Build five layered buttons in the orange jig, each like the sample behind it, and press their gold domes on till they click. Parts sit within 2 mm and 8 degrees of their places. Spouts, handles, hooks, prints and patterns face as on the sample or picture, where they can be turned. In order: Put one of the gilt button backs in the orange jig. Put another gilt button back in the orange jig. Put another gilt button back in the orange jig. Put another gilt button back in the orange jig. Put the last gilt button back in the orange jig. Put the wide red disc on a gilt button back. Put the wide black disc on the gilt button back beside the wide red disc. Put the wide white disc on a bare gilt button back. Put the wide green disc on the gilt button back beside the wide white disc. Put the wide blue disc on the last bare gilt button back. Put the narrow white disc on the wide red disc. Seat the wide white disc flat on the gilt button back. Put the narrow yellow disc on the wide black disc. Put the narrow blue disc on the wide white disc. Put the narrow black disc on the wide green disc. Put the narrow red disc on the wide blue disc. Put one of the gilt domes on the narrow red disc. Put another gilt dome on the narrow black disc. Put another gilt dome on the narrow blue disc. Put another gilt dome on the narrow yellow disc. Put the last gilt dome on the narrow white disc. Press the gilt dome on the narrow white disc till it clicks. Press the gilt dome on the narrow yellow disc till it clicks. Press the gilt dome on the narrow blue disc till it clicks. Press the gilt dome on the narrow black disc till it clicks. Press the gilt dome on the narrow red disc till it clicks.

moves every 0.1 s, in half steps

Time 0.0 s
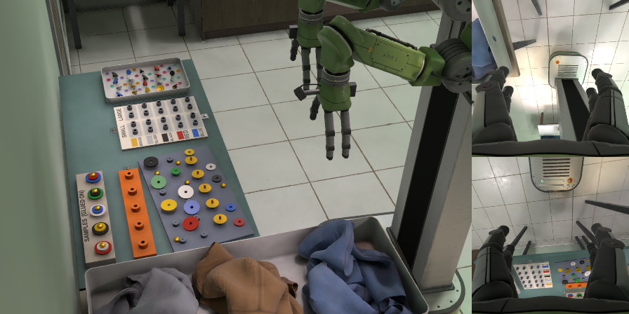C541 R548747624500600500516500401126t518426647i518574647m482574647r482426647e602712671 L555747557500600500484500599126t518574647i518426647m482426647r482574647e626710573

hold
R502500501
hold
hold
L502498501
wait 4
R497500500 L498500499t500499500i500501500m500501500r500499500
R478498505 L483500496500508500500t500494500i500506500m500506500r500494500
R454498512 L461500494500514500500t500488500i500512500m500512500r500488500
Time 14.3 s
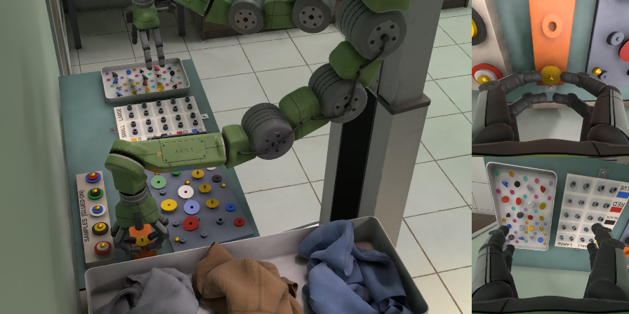C541 R438758666500600500538500408126t518426647i518574647m482574647r482426647e511717650 L448793511506600494597496523025t518521631i518480631m482488628r482512628e519730537

Lt500502500i500498500m500498500r500502500
Lt500502500i500497500m500497500r500503500
Lt500503500i500496500m500495500r500505500
Lm500492502r500509502
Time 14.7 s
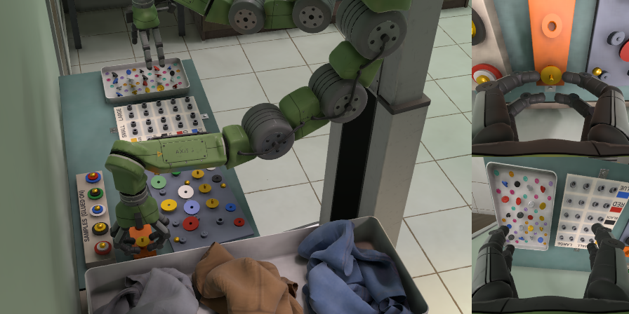C541 R439758666500600500538500408126t518426647i518574647m482574647r482426647e511717650 L448794511505600494597496523031t518524631i518477631m482484628r482515628e519730537

Lt500501500i500499500m500493502r500508502
Lt500499500m500495502r500506502
Lm500497501
L502492501
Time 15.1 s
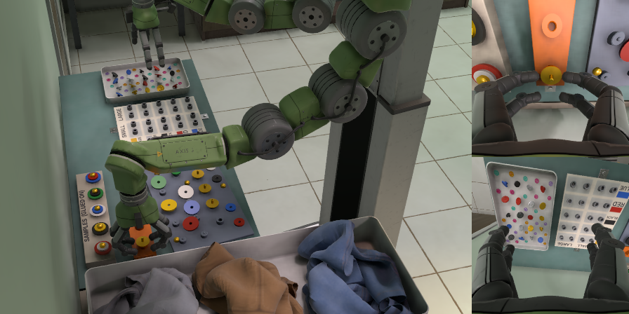C541 R438758666500600500538500408126t518426647i518574647m482574647r482426647e511717650 L448794511505600494597496523032t518524631i518476631m482478630r482522630e519730537

L502484501
L503474500i500501500
L506468502500498500500t500502500i500499500m500498500r500502500
L523470516502490501500
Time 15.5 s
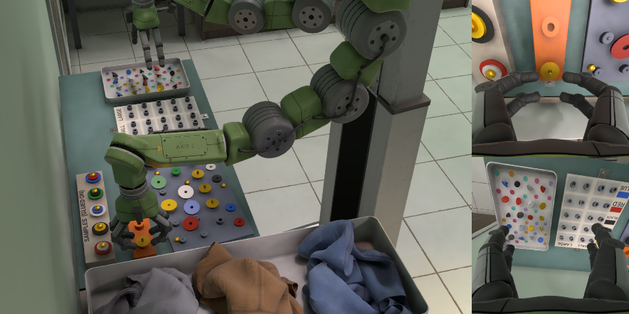C541 R438758666500600500538500408126t518426647i518574647m482574647r482426647e511717650 L448789511505600494597496524031t518524631i518476631m482477630r482523630e519729538

L542480534502482504500t500501500
L565490550502478504500e564532529
L581494562503476503500e578536534
Re494510501 L587498567503474503500
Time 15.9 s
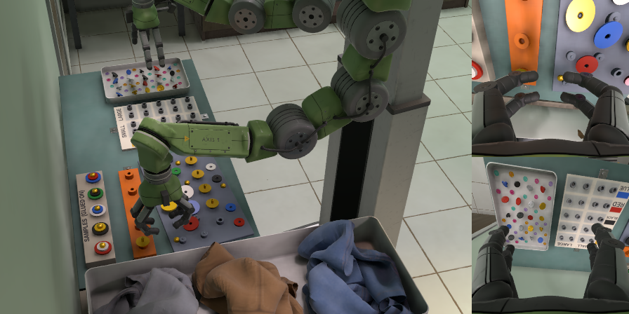C541 R439758666500600500538500408126t518426647i518574647m482574647r482426647e511717650 L462786522503600496592499539034t518525631i518475631m482476630r482525630e532734543

L587502567503474503500
L587506567503476500500
L585506566504476501500
L579506561504476501500
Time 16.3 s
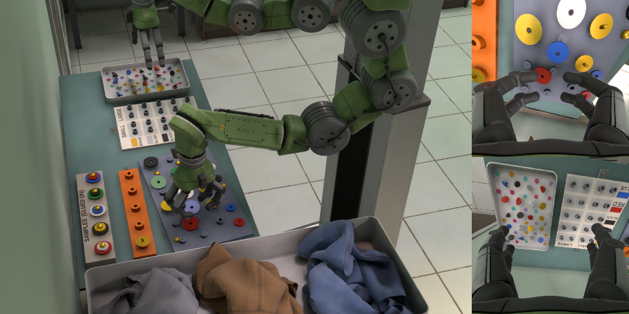C541 R438758666500600500538500408126t518426647i518574647m482574647r482426647e510719650 L479787536501600498584501555034t518525631i518475631m482475630r482525630e551738550

L573506556504476501500
L556506545504478501500
L540506530503484500500
L522504515503492500500
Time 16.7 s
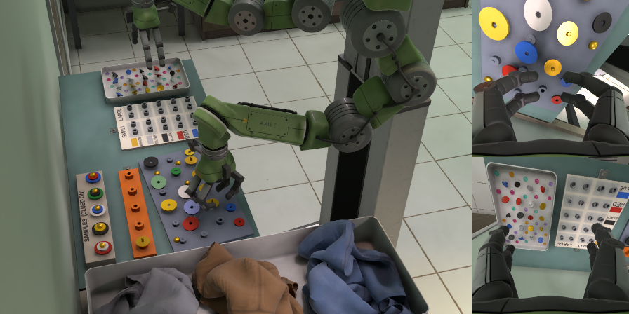C541 R439758666500600500538500408126t518426647i518574647m482574647r482426647e510719650 L490788544500600500576500565034t518525631i518475631m482475630r482525630e564738553

hold
L502500501500498500500
hold
hold
